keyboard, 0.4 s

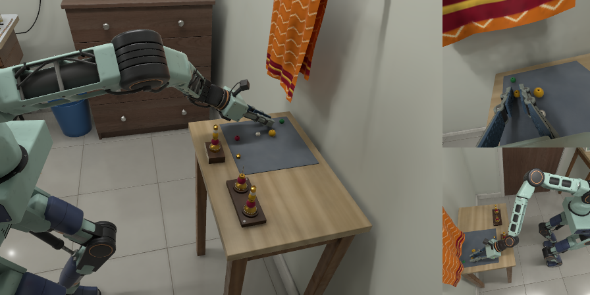R 181 620 877, 81 53 24, 30 -2 -95, 17. Base. Camera 653, 3 65 76, 100 -5 0

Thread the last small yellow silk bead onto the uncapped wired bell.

> a17 r44 s27 x5
